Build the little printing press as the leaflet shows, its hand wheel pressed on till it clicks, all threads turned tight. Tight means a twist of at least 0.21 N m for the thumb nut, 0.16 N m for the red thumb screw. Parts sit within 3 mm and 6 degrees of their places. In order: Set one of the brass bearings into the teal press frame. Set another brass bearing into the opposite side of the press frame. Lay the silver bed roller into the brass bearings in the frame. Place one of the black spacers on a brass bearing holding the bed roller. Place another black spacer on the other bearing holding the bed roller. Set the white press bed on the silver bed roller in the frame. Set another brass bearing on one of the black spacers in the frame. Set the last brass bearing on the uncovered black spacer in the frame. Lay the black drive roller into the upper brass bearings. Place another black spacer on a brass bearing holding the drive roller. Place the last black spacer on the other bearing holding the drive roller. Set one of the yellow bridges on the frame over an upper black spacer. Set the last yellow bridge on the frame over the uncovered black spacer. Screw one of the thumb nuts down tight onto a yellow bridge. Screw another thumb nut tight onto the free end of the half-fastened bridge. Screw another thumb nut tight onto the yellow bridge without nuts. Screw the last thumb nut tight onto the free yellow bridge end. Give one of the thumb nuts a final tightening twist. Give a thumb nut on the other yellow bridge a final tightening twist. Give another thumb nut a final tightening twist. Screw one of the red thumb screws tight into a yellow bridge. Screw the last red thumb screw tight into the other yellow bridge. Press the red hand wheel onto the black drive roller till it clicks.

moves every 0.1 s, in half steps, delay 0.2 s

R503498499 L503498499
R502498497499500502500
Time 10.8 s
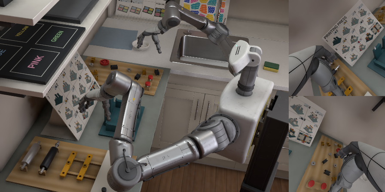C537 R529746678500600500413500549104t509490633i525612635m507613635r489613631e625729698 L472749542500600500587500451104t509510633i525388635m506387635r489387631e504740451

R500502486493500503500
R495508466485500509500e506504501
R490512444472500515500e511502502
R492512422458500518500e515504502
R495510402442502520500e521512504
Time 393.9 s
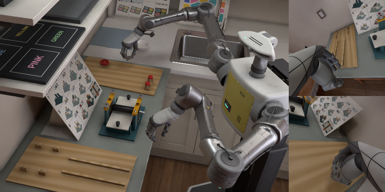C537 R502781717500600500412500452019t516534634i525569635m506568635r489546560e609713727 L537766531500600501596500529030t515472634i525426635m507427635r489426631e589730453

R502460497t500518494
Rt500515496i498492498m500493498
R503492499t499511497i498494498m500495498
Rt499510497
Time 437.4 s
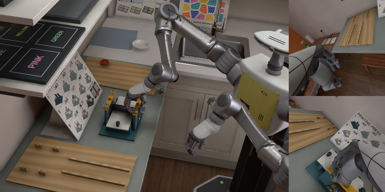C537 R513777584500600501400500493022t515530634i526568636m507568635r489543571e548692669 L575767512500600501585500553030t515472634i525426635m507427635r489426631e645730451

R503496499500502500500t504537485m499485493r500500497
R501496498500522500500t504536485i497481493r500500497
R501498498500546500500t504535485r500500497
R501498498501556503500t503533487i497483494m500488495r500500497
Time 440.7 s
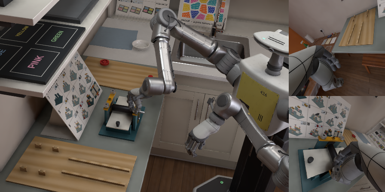C537 R511777583499600500450500587018t516534634i525563635m509573637r489547560e543686639 L575767512500600501585500553030t515472634i525426635m507427635r489426631e645730451

Rt503526490i498491497m496482493
Rt503527489m495481492
Rt503528489
Rt502522492i499492497m497484494
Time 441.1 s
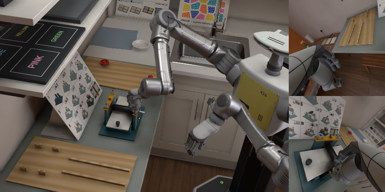C537 R511777583499600500458499591018t516534634i525563634m511573637r489547560e543687637 L575767512500600501585500553030t515472634i525426635m507427635r489426631e645730451

Rt501508498i500497499m499494498
Rt500499500i500501500m501500500
Rm500501500
Rt500499500i499500500m499501500
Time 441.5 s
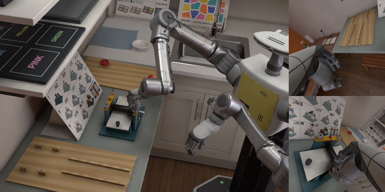C537 R511777583499600500458499591019t516534634i525563635m511573637r489547560e543687637 L575767512500600501585500553030t515472634i525426635m507427635r489426631e645730451

R508500503i499500499m499500499
Rt500499499i500501499m499501499
Rt499496500i500507500m498503499r500499503
Rt499491499i500513500m498505498r500499505
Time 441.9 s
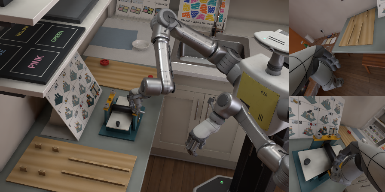C537 R512777584500600501459499591025t515530634i525566635m512577637r489547560e543687637 L575766512500600500585500553030t515472634i525426635m507427635r489426631e645730451

Rt498489500i500516501m495507498r500499506
Rm495507498r500499506
Ri501505500r500499505
R503498499500502500500m496502499r500498504
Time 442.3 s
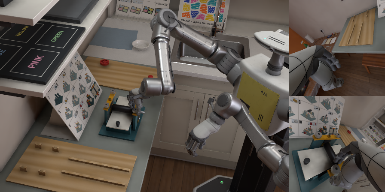C537 R513777584500600501459499591047t514520634i525581635m508586635r489546566e543687637 L575766512500600501585500553030t515472634i525426635m507427635r489426631e645730451

Rm499498500
Rm501496501
Rm502496501
hold
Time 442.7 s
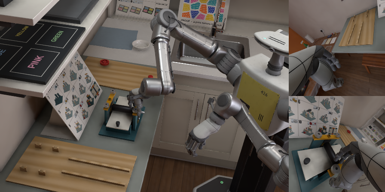C537 R513777584500600501460499592052t513518634i526584635m504588634r489543571e543687636 L575766512500600501585500553030t515472634i525426635m507427635r489426631e645730451

Rm501498500
R503498502500498500500
R502498504
R502498504497498501500
R503498502497496501500
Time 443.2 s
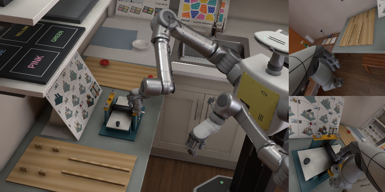C537 R513777584500600501459499591050t513518634i526584635m507584635r489543571e543687636 L575767512500600501585500553030t515472634i525426635m507427635r489426631e645730451

R503498502
R502498501500500500500
hold
Rt500503500i500497500m500498500
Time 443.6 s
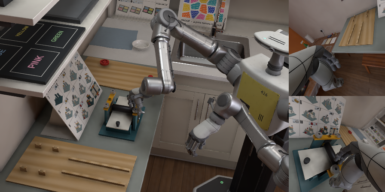C537 R513777584500600500457500590050t513518634i526584635m507583635r489543571e543687638 L575766512500600501585500553030t515472634i525426635m507427635r489426631e645730451

Rt501504500i500494500m500496500
Rt501504500i500496500
Rt501504500i500496500m500496500
Rt501504500i500496500m500496500
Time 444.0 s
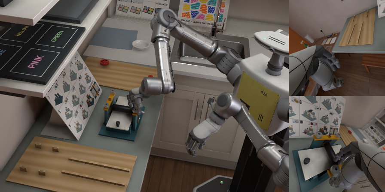C537 R513777584500600500458500591045t514520634i526581635m507581635r489543571e543687638 L575767512500600501585500553030t515472634i525426635m507427635r489426631e645730451

Rm500496500
Ri499500500m500499500
Rt501512498i499495500m500495499r500500499
Rt500501500i500499500m500499500r500500501
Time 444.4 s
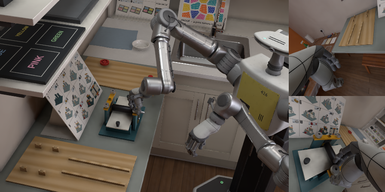C537 R513777584500600500458500591035t514525634i526576635m507576635r489543571e543687638 L575766512500600501585500553030t515472634i525426635m507427635r489426631e645730451

Rt500506499i500497500m500497500r500500499
Rt499497501i500501501m500502501r500500501
hold
Rt499496501i500501500
Rt500499500
hold
